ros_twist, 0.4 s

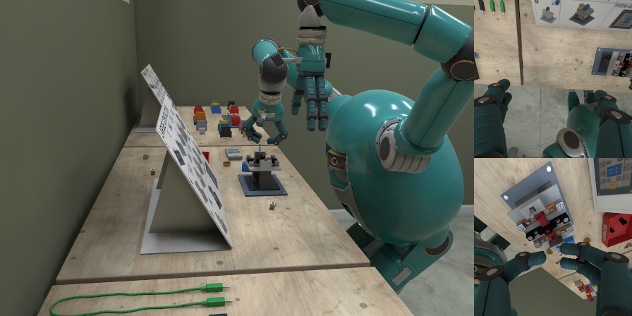R 398 34 135, -2 -38 -93, 90 -41 15, 18, tips 0 -18 130, 12 17 131, -12 17 131. L 374 316 275, 0 0 -100, 0 -100 0, 126, tips 0 75 145, 12 -74 147, -12 -74 147. Base. Camera 639 1083 443, -15 -94 -32, -99 14 3

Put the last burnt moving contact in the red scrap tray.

right_twist: {linear: {x: -0.001, y: 0.009, z: -0.027}, angular: {x: -0.01, y: -0.01, z: 0.02}}
right_gripper: {position: 0.018}
right_thumb: {thumb_x: 0.000, thumb_y: 0.000, thumb_z: 0.000}
right_index: {index_x: 0.000, index_y: 0.000, index_z: 0.000}
right_middle: {middle_x: 0.000, middle_y: 0.000, middle_z: 0.000}
left_twist: {linear: {x: 0.000, y: 0.000, z: 0.000}, angular: {x: 0.00, y: 0.00, z: 0.00}}
left_gripper: {position: 0.126}
left_thumb: {thumb_x: 0.000, thumb_y: 0.000, thumb_z: 0.000}
left_index: {index_x: 0.000, index_y: 0.000, index_z: 0.000}
left_middle: {middle_x: 0.000, middle_y: 0.000, middle_z: 0.000}
cmd_vel: {linear: {x: 0.000, y: 0.000}, angular: {z: 0.000}}
